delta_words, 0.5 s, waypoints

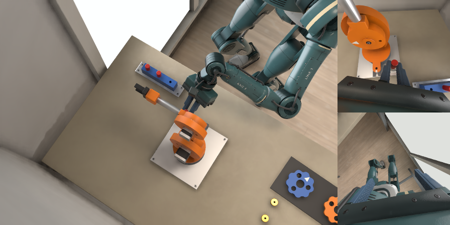R 102 1261 929, 0 100 0, -53 0 85, 110. L 1 1415 408, -42 76 -50, -66 12 74, 16. Base. Camera 1548, -4 96 27, 100 5 0

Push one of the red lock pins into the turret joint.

R right 1 tipaway 0 L right 50 up 5 near 37 tipnear 1 cw 7 tipleft 13 close 16 B500500500
